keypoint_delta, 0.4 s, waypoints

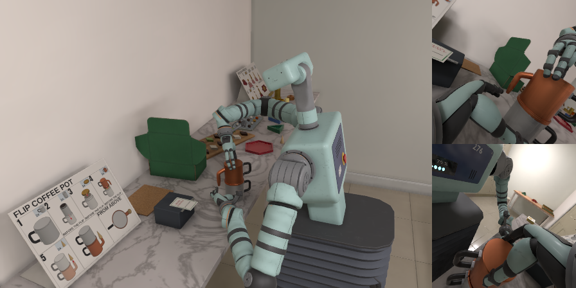R 53 668 1322, 27 96 -11, -20 -6 -98, 69, tips 12 -3 105, 18 79 107, 3 79 106. L 24 769 1264, 44 17 88, 90 1 -44, 81, tips 13 14 102, 18 -91 103, 4 -93 104. Base. Camera 832, -1 40 92, 100 3 0

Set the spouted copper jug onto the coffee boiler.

R505498497487500492504502520t501526501i498488501m501486499 L500500500t500499500i500499499m500500500 B500500500
